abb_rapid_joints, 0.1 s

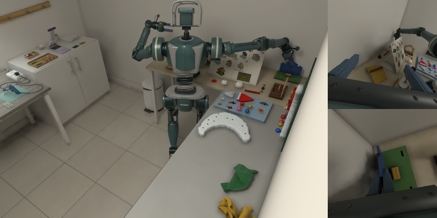R joints -43 98 17 49 -99 62 88, 288 -843 127, -10 -51 -85, -90 41 -14, 6. L joints 46 43 -14 98 -58 79 -46, 470 166 353, 7 -98 -18, -100 -7 -1, 110. Torso joints 359. Base. Camera -1584 -138 1148, 75 16 -64, 16 -99 -6
T_ROB_R: MoveAbsJ [-43.4,98.2,17.1,48.8,-98.5,62.0,88.2], vmax, fine, tool0;
T_ROB_R: g_MoveTo 5.7;
T_ROB_L: MoveAbsJ [45.5,43.1,-13.8,97.9,-58.2,78.7,-45.7], vmax, fine, tool0;
T_ROB_L: g_MoveTo 110.0;
Set_torso [358.7];
Set_base [0.0,0.0,0.0];

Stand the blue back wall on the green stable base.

T_ROB_R: MoveAbsJ [-54.3,103.0,18.9,43.3,-88.7,60.4,84.9], vmax, fine, tool0;
T_ROB_R: g_MoveTo 0.0;
T_ROB_L: MoveAbsJ [45.5,43.1,-13.8,98.0,-58.2,78.7,-45.6], vmax, fine, tool0;
Set_base [-0.1,0.1,0.0];
